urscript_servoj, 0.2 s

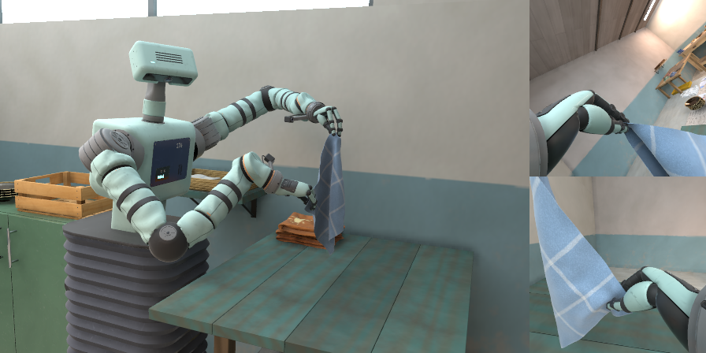R joints 53 23 -36 114 43 -91 119, 531 35 1035, 26 68 -68, 96 -24 13, 0, tips 13 34 106, 18 43 106, 4 40 107. L joints 120 85 -100 115 54 -13 68, 557 143 1224, 51 -42 -75, -59 46 -66, 0, tips 12 -36 105, 20 -41 105, 3 -40 107. Torso joints 248. Base. Camera 935 -1215 1324, -39 90 -16, 91 40 3
servoj([0.9177, 0.3964, -0.6367, 1.9939, 0.7437, -1.5908, 2.0826]) # right
rq_move(255) # right
set_thumb([0.013, 0.034, 0.106]) # right
set_index([0.018, 0.043, 0.106]) # right
set_middle([0.004, 0.040, 0.107]) # right
servoj([2.0876, 1.4838, -1.7534, 2.0028, 0.9443, -0.2184, 1.1846]) # left
rq_move(255) # left
set_thumb([0.012, -0.036, 0.105]) # left
set_index([0.020, -0.041, 0.105]) # left
set_middle([0.003, -0.040, 0.107]) # left
set_torso([0.248])
set_base([0.000, 0.000, 0.0000])

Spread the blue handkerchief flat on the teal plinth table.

servoj([0.9797, 0.4336, -0.6308, 1.9458, 0.8288, -1.6224, 2.0031]) # right
set_thumb([0.013, 0.048, 0.101]) # right
set_index([0.017, 0.034, 0.102]) # right
set_middle([0.004, 0.035, 0.104]) # right
servoj([2.0111, 1.4725, -1.6657, 2.0164, 0.8937, -0.3855, 1.3207]) # left
set_thumb([0.014, -0.049, 0.101]) # left
set_index([0.017, -0.033, 0.103]) # left
set_middle([0.004, -0.036, 0.104]) # left
set_base([0.000, 0.000, 0.0001])
